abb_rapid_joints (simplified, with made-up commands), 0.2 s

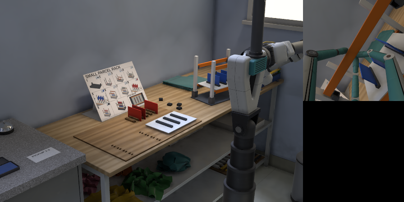R joints 76 116 -113 128 119 46 140, 440 -645 241, 96 -28 1, 1 -1 -100, 17, tips 0 -21 199, 6 10 197, -6 10 196. Torso joints 371. Base. Camera -753 1614 945, 60 -72 -36, -77 -64 0
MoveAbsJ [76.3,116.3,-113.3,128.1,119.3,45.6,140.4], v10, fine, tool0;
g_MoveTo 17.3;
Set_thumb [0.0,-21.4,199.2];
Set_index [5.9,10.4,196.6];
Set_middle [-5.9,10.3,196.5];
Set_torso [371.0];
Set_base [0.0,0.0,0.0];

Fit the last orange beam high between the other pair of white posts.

MoveAbsJ [76.6,115.4,-115.1,127.4,117.8,47.1,141.1], v40, fine, tool0;
g_MoveTo 2.1;
Set_thumb [0.0,-6.8,195.1];
Set_index [1.6,1.2,193.7];
Set_middle [-0.9,1.2,193.5];
